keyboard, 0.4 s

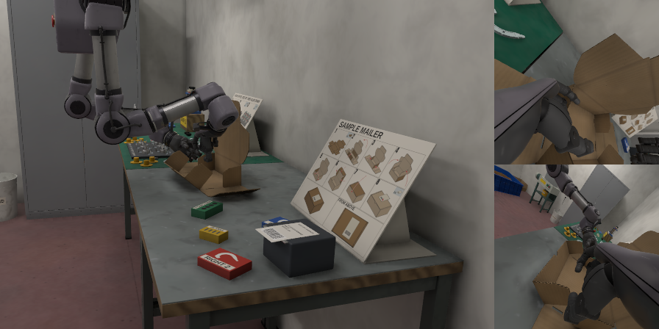R -139 310 1413, -7 98 19, -45 -21 87, 24, tips 15 19 108, 23 71 109, 5 44 74, -11 40 65, -27 37 59. L -185 332 1638, 41 9 -91, -80 -45 -41, 48, tips 15 -3 125, 24 -88 126, 5 -44 74, -11 -40 66, -27 -38 60. Base. Camera 420, 1 23 97, 100 -3 0

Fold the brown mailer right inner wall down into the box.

R> a2 s1 x2 thumb 0 2 0 L> z6 index 0 -1 -1
